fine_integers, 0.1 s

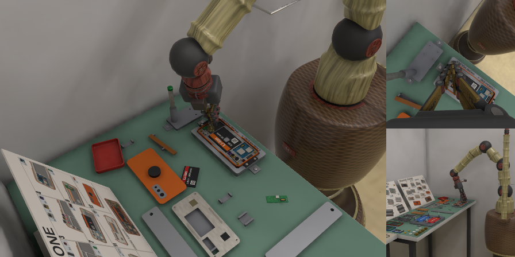R 469 -69 895, -32 -19 -93, -71 70 10, 5. Base. Camera 843 512 1567, -33 -61 -72, -86 51 -4
46886,-6858,89492,10949,-25373,654,542,0,0,0

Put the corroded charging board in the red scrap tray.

46953,-6975,89644,11450,-25786,343,710,7,-12,-1
